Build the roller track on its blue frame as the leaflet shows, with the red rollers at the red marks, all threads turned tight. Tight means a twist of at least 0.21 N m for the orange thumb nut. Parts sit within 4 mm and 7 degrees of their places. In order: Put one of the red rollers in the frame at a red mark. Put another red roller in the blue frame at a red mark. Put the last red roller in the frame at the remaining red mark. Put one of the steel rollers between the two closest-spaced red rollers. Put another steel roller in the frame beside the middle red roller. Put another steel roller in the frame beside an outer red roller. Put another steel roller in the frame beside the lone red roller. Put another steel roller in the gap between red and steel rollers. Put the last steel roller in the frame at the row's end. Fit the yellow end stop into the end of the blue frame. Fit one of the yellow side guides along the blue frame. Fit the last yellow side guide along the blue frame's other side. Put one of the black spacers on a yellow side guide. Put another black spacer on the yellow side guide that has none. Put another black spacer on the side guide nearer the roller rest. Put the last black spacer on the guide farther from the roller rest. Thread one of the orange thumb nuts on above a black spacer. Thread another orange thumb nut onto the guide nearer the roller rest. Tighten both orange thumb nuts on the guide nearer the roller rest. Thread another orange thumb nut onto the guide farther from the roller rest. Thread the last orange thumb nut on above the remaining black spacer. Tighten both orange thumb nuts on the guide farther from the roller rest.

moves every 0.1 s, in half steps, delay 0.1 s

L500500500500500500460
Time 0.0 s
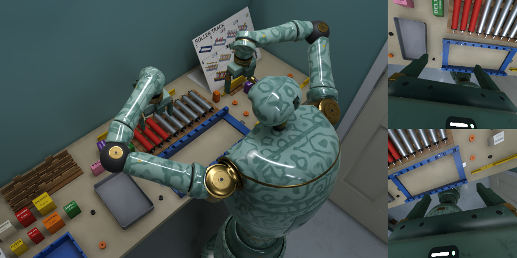C552 R550750498500600500580500560110e619698518 L469754454500600501580500560110e447714386

L493516508500498500460
R502498499 L483542520500498500460
L469564533500496500466
L463578540500496500500
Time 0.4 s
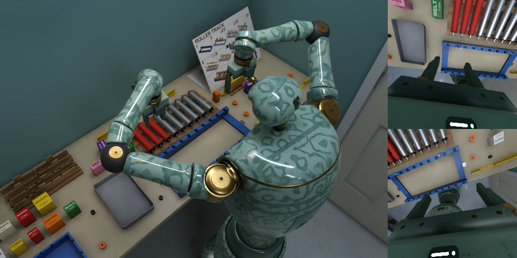C552 R550750498500600500580500560110e619698518 L467760457500600501579500561043e447717387

R500500500 L461586544501494502500
L461588544501494502500
L458588544501496502500
L459588545501496502500
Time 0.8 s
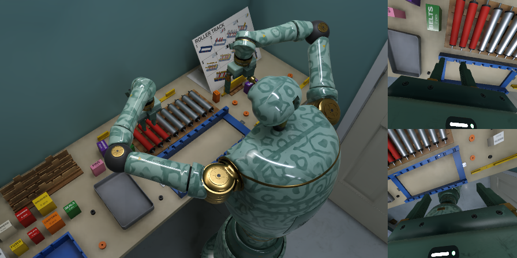C552 R550750498500600500580500560110e619698518 L458779467500600500577500564036e446728394

L462588543501494502500
L466590538501494502500
L476580525
L488564511
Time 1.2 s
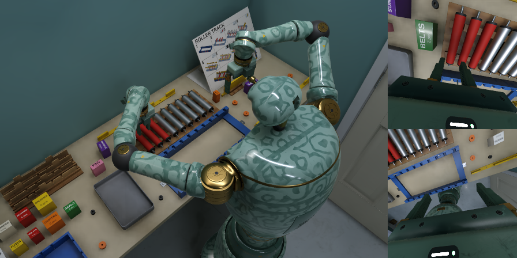C552 R550750499500600500580500560110e619698518 L450799475500600499574500567036e449739403

L497540502
hold
L500500500
hold
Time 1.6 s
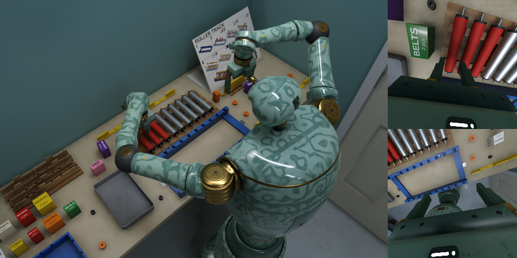C552 R550750498500600500580500560110e619698518 L449806476500600500574500567036e450745404

hold
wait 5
L502522499
L502544499
L500550500502498499500
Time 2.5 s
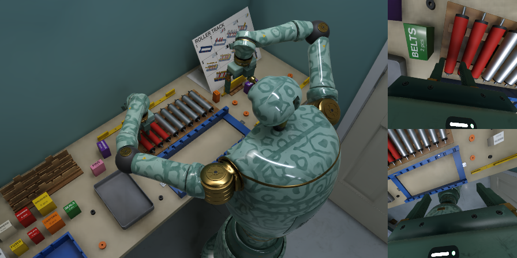C552 R550750498500600500580500560110e619698518 L449809476500600500574500567036e450746404

L500546500
L502542499
L502536499
L500522500
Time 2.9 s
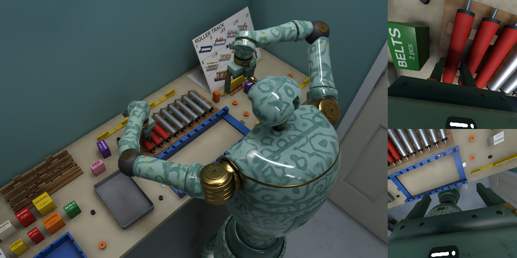C552 R550750498500600500580500560110e619698518 L449820476500600501574499568036e452751405

hold
hold
hold
L500498497500500500464
hold
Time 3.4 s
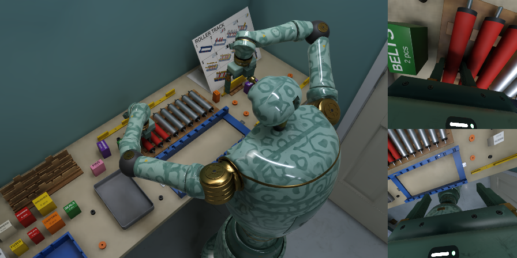C552 R550750498500600500580500560110e619698518 L449821476500600501573499568030e452753405

hold
hold
L500484500
L500458500
L502428499
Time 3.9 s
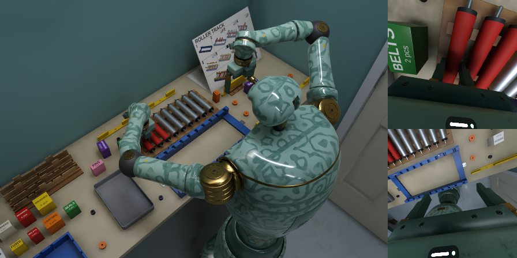C552 R550750499500600500580500560110e619698518 L449819476500600501574499568031e452751404

L503408498
L517410490
L542422476
L565448464
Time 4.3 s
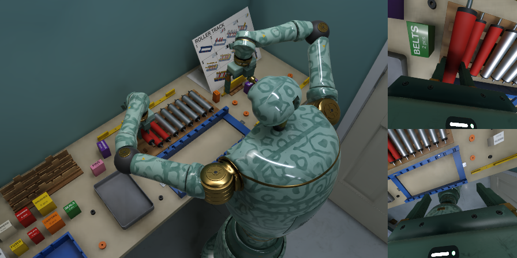C552 R550750499500600500580500560110e619698518 L450803475500600501573499568031e449743402

L578476454
L587492450
L589498449499498498500
L589498449
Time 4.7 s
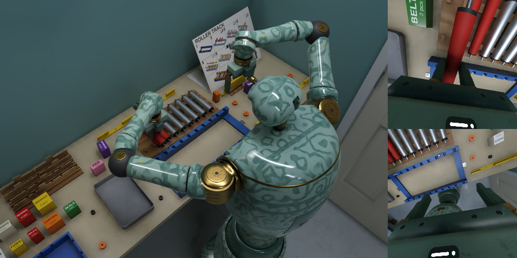C552 R550750498500600500580500560110e619698518 L466796466500600501574500568031e447739396

L591500448
L591498448
L591498448e503502508
L584512452e505508516
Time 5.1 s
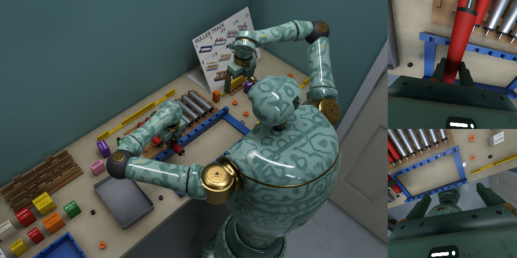C552 R550750498500600500580500560110e619698518 L485796455500600501573500568031e446737394

L572536459e507524520
L550548470
L526548485
L510536493
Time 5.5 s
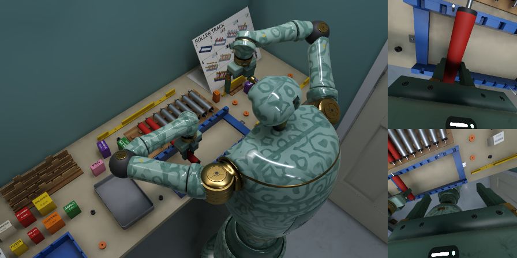C552 R550750499500600500580500560110e619698518 L501804446500600500573500568031e448743397

L503514498
hold
hold
hold
hold
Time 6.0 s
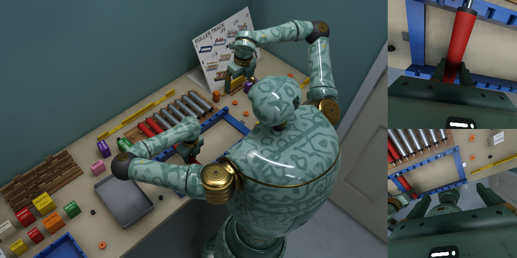C552 R550750498500600500580500560110e619698518 L501808446500600501573499568031e448745397

L500514500501498502500
L501530502
L501530502
L500522500
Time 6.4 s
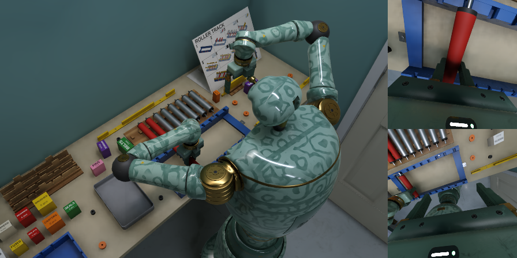C552 R550750498500600500580500560110e619698518 L501812446500600501572500569031e448747397

L502520499
L502520499
hold
L500502500
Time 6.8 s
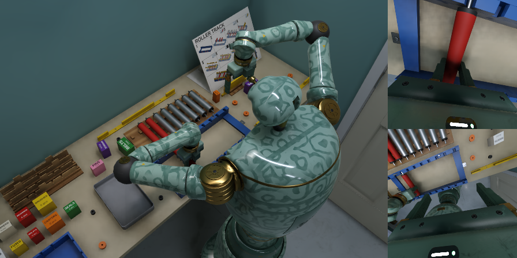C552 R550750498500600500580500560110e619698518 L501817446500600501572499569031e449751397

hold
hold
L502500499500500500510
L502500499500500500505
hold
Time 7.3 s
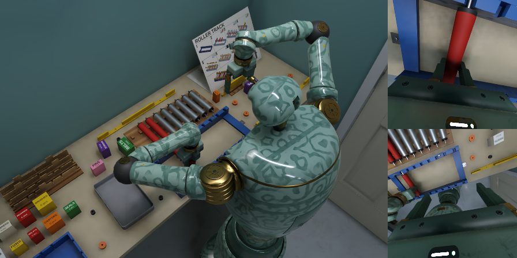C552 R550750498500600500580500560110e619698518 L501817446500600501572499569036e449751397

hold
L500484500
L500456500
L495432506
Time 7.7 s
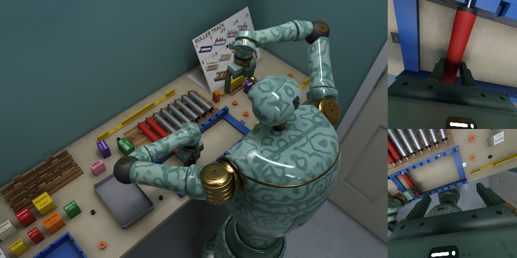C552 R550750498500600500580500560110e619698518 L502816446500600501572499569036e449750397

L488420517
L472430536
L454456559
L444480572
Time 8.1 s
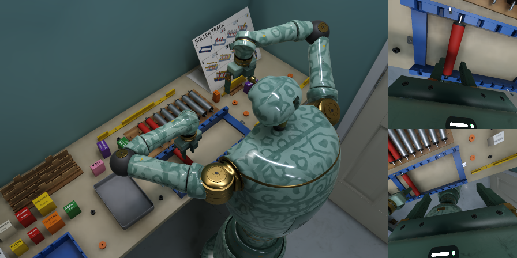C552 R550750498500600500580500560110e619698518 L497799452500600501572499569036e448738399

L440494577e509508526
L440498580501502502500
L440500580501502502500
L438500578
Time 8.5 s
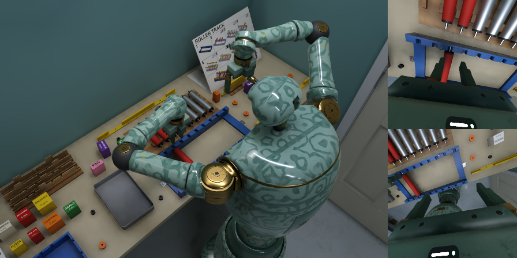C552 R550750498500600500580500560110e619698518 L485798467500600500573499569036e449739404

L437502579
L440508577
L444518572
L458528554
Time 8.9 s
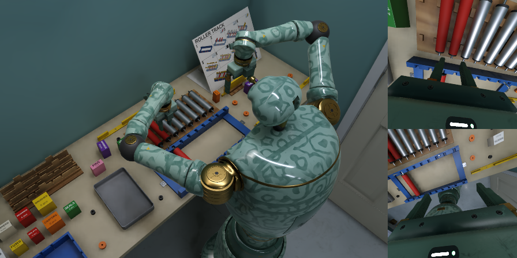C552 R550750498500600500580500560110e619698518 L470799487501600500573499568036e456741417

L477540527501502502500
L492536509
hold
L500502500
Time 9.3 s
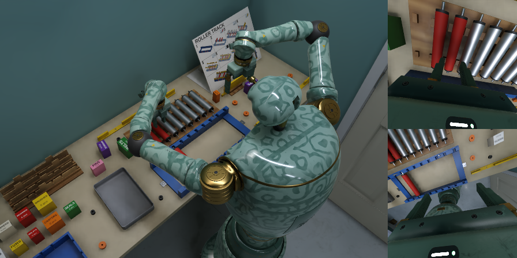C552 R550750499500600500580500560110e619698518 L466805492501600500574499568036e459745420

hold
hold
hold
L502524499
L502546499
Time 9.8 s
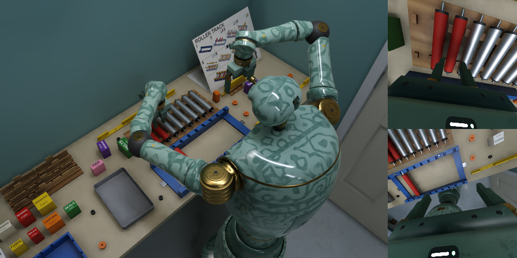C552 R550750498500600500580500560110e619698518 L466806492500600500574499568036e459745420

L500550497
L500544500501500502500
L500542500
L500538497
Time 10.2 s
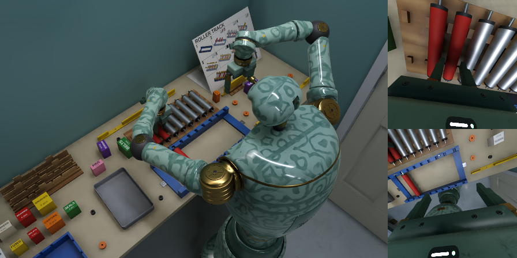C552 R550750499500600500580500560110e619698518 L466816492500600500574500568036e460751420

L502520499
hold
L500498500
hold
L500500500500500500464
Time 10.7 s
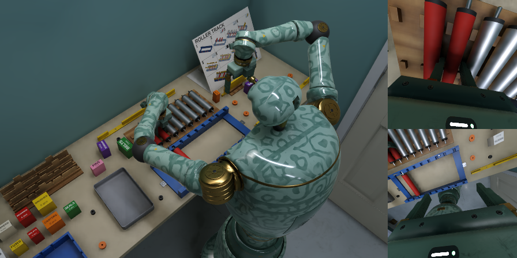C552 R550750498500600500580500560110e619698518 L466821492500600501574500568036e461754420

hold
L502498499
hold
L502494499
L500470500
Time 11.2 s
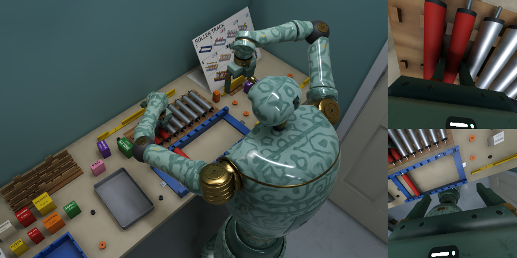C552 R550750499500600500580500560110e619698518 L466821492500600501574500568031e461754420

L500440500
L503414498
L511404494
L536416485
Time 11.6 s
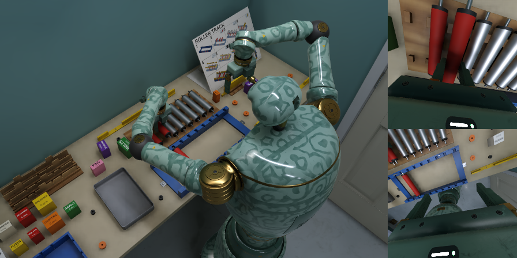C552 R550750499500600500580500560110e619698518 L466807492500600501573500568031e458745419

L564436475
L583466468
L595488464
L600498463499498498500
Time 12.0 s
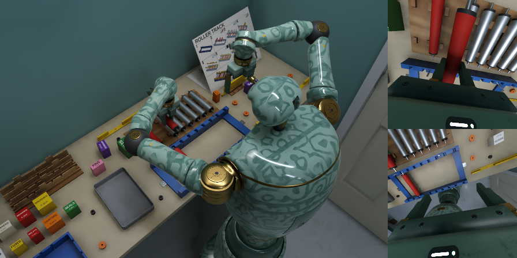C552 R550750498500600500580500560110e619698518 L478796487499600501574500568031e456739418

L600500463
L600498463
L601498462
L600500463e523496530
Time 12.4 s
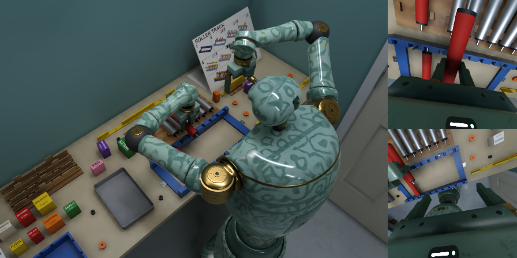C552 R550750498500600500580500560110e619698518 L502796479499600501573500568031e459736422

L598504464499498498500e530500537
L591522468e529512536
L574542472
L544550482
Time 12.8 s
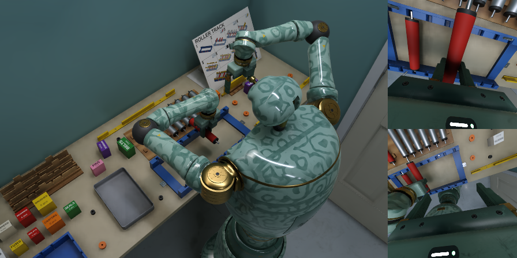C552 R550750498500600500580500560110e619698518 L521798472500600500572500569031e464737428

L517546492
L503528498
hold
hold
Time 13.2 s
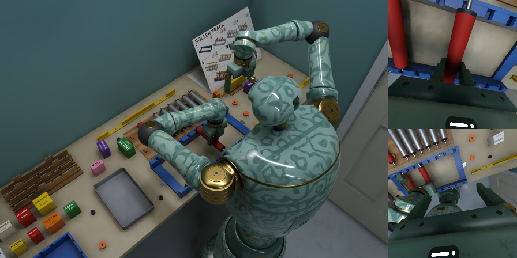C552 R550750498500600500580500560110e619698518 L527808470500600500572500569031e467743430

hold
hold
L500514500501500502500
L500528500
L500528497
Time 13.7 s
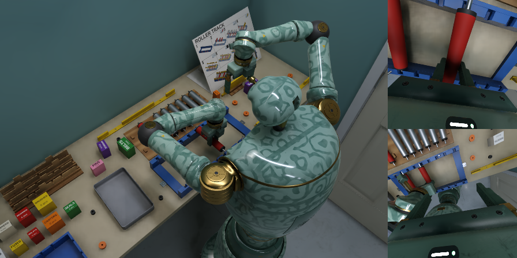C552 R550750498500600500580500560110e619698518 L526809470500600500572500569031e467744430

L499522498
L500520500
L500518500
L502510499
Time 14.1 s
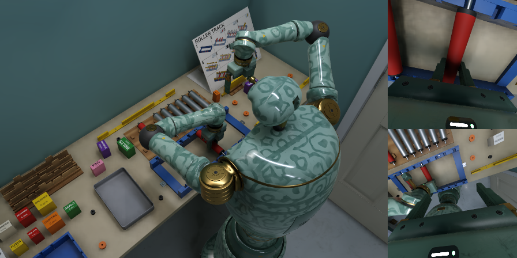C552 R550750498500600500580500560110e619698518 L526815470500600501572500569031e467748430

hold
hold
L499500498500500500510
L499500498500500500505
